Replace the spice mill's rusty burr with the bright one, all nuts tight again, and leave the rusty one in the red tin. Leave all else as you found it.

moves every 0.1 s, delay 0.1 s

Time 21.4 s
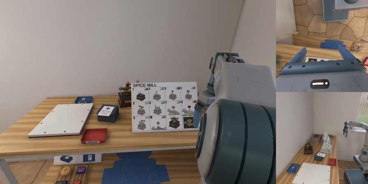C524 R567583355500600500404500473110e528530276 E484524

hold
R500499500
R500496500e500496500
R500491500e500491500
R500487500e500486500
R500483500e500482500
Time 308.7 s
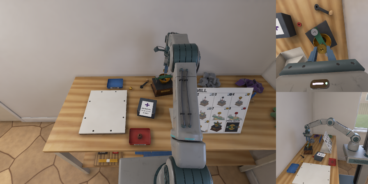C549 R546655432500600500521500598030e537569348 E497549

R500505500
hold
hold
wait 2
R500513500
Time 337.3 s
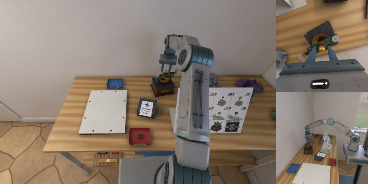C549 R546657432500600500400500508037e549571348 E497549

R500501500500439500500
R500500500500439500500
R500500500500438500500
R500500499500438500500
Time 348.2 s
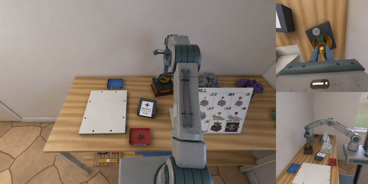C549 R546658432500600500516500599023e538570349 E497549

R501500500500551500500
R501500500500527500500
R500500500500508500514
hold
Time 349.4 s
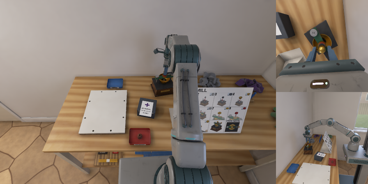C549 R546657432500600500511500599037e538570349 E497549

R500499500500439500500
R500500500500439500500
R500501499500439500500
R500500499500439500500e516501498
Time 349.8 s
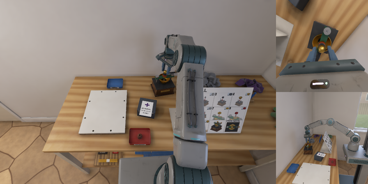C549 R546657432500600500432500573037e543570348 E497549

R500500499501438500500
R501500500501439500500
R500500500500439500500
R499500500500439499500
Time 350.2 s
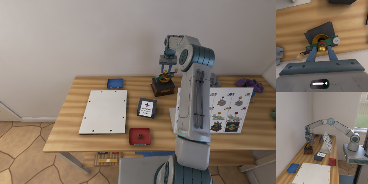C549 R546657432500600501400500496037e549571348 E497549

R500500500500439499500
R500500500500439500500
R500500500500439500500
R500500500500439500500
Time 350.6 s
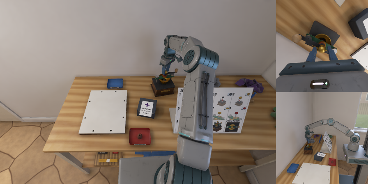C549 R546657432500600500437500422037e553572348 E497549

R500500500500438500500
R500500500500439500500e514508500
R500500500501452500500
R501500500500474500500
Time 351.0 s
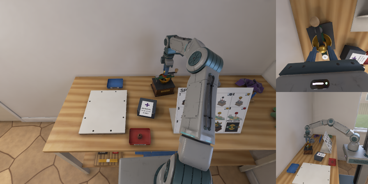C549 R546657432500600500517500401037e558575348 E497549

R500500500500492500500
hold
hold
hold
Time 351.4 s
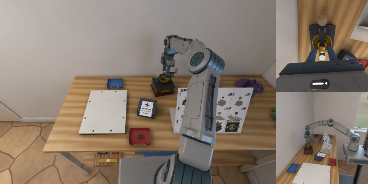C549 R546658432500600500530500405037e560576347 E497549

hold
R500500500500476500500
R500500500500456500500
R500500500500464500500
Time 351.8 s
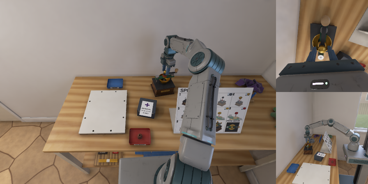C549 R546658432500600500549500413037e560576348 E497549

R500500500500485500500
hold
hold
R500500500500500500463
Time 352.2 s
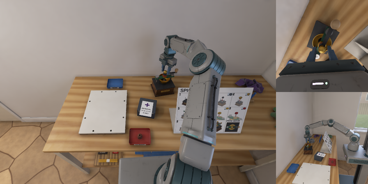C549 R546658432500600500567500426037e561577348 E497549

hold
hold
hold
R499500500500505500500
R499500500500525500500
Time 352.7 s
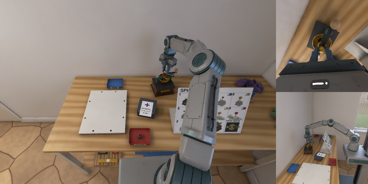C549 R546658432500600500567500426023e561577348 E497549

R499500500500547500500
R499500500500560500500
R499500500500563500500
R499500500500563500500
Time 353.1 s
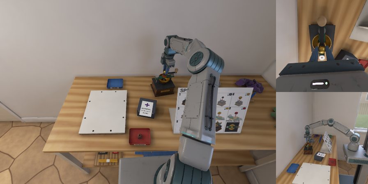C549 R546658432500600500519500402023e559575348 E497549

R499500501500563500500e491496500
R499500501500564500500
R500500501500564500500
R500500501500563500500
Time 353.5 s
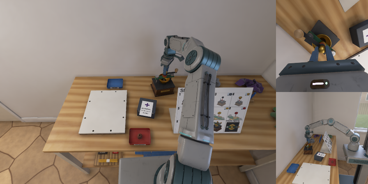C549 R546658432500600500436500423023e554573348 E497549

R500500501500563500500
R500500501500564500500
R500500501500564501500
R500500501500563501500
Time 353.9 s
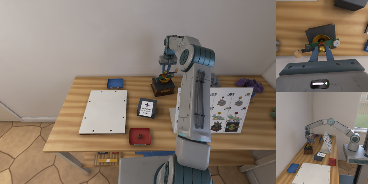C549 R546658432500600500400500501023e549571348 E497549

R500500501500563500500
R500500501500564500500
R500500501500564500500
R500500501500563500500
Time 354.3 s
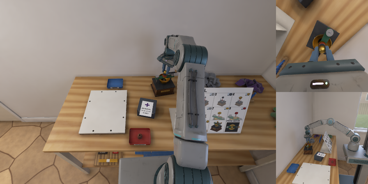C549 R546658432500600500438500578023e543570348 E497549

R501500501500563500500e491500501
R501500501500563500500
R501500501500563501500
R501500500500563501500
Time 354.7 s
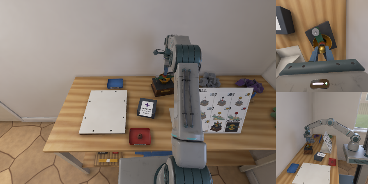C549 R546658432500600500521500598023e539570349 E497549

R501500500500560500500
R501500500499539500500
R500500500499516500500
hold
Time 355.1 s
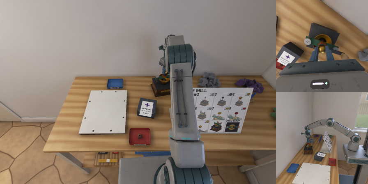C549 R546658432500600500583500556023e534570349 E497549

R500500500500500500500
hold
hold
R501500500500514500500
R501500500500525500500
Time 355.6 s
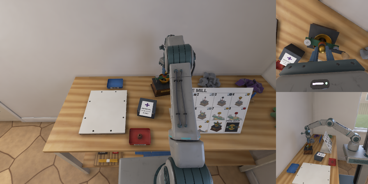C549 R546658432500600500585500553023e534571349 E497549

R501500500500521500500
R501500500500509500500
hold
hold
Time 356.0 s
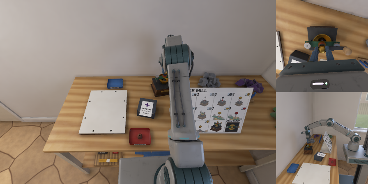C549 R546658432500600500595500532023e532571349 E497549

R500500500500514500500
R500500500499526500500
R500500500499522500500
hold
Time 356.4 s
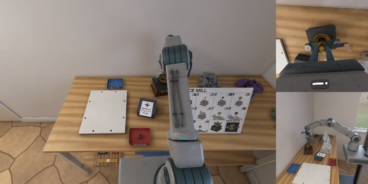C549 R546658432500600500599500510023e531571350 E497549

hold
hold
R500500500500500500514
hold
hold
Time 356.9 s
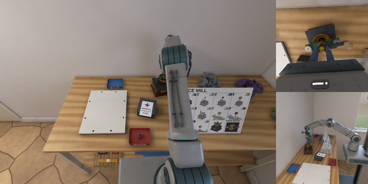C549 R546658432500600500600500507035e530572350 E497549

hold
R500500499500489500500
R500500499500468500500
R501499500500451500500
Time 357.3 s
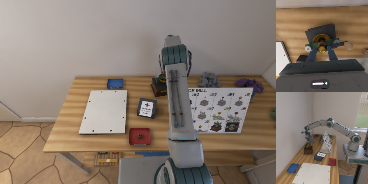C549 R546658432500600500599500512037e531571350 E497549

R501499500500444500500
R500500500501444500500
R500500500501444500500
R500500500500444500500
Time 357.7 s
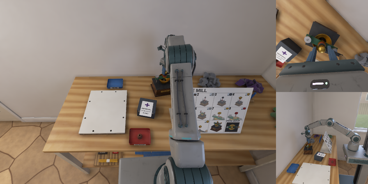C549 R546658432500600500566500575037e535570349 E497549

R500500500500444500500
R500500500500456500500
R500499500500476500500
hold
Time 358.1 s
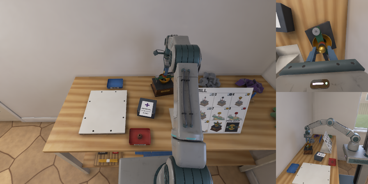C549 R546658432500600500499500600037e539570349 E497549

hold
hold
R499500500500501500463
hold
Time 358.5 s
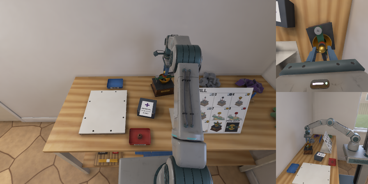C549 R546658432500600500493500600037e539570349 E497549

R500500500
hold
hold
hold
R500500500500524500500e499500500
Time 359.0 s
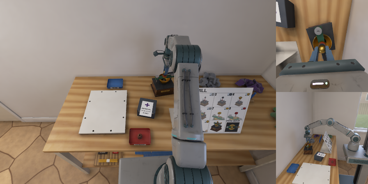C549 R546658432500600500493500600023e539570349 E497549

R500500500500545500500
R500500500500538500500
hold
R500500500500504500500
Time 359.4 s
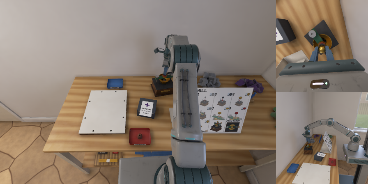C549 R546658432500600500534500594023e538570349 E497549

hold
hold
R500500500500502500521
hold
hold
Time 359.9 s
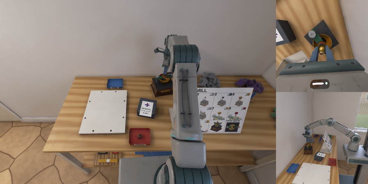C549 R546658432500600500535500594023e538570349 E497549

hold
hold
hold
R500486500
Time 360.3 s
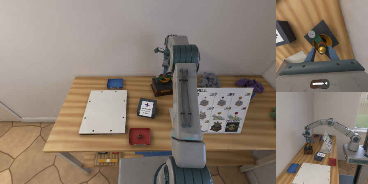C549 R546658432500600500536500593044e538570349 E497549

R500471499500500500504
R500456493
R499454483500500500510
R498457471
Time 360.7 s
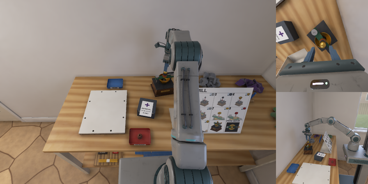C549 R546645430500600500536500593058e537566346 E497549

R497465460
R497478458
R497488464
R498497479
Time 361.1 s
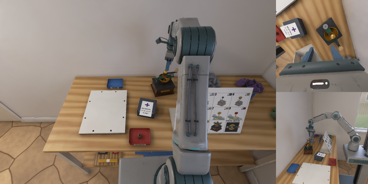C549 R545633416500600501536499593058e536549333 E497549

R499499492
hold
hold
hold
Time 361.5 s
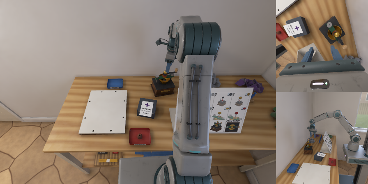C549 R545632412500600500536500593058e535545329 E497549

hold
hold
hold
hold
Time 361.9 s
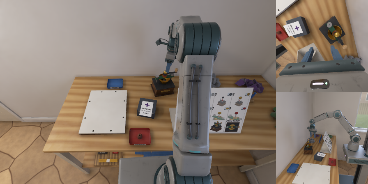C549 R545632412500600500536500593058e535545329 E497549

hold
hold
hold
hold
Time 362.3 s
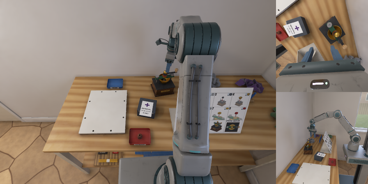C549 R545632412500600500536500593058e535545329 E497549

done
